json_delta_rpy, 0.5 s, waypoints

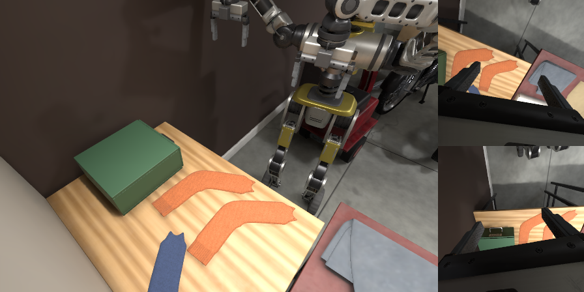R 297 -357 1236, 0 0 -100, 0 100 0, 110. L 438 -6 1221, 0 0 -100, 0 100 0, 110. Base. Camera 1052 57 1576, -59 -37 -72, -51 86 -2

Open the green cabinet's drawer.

{"right": {"position": {"x": 1.3, "y": -0.8, "z": -0.3}, "rotation": {"roll": 0.1, "pitch": 0.2, "yaw": 0.0}}, "left": {"position": {"x": 1.3, "y": -1.0, "z": -0.7}, "rotation": {"roll": 0.1, "pitch": 0.1, "yaw": 0.0}}, "base": {"forward": 50.5, "left": -2.9, "turn_left": -7.2}}
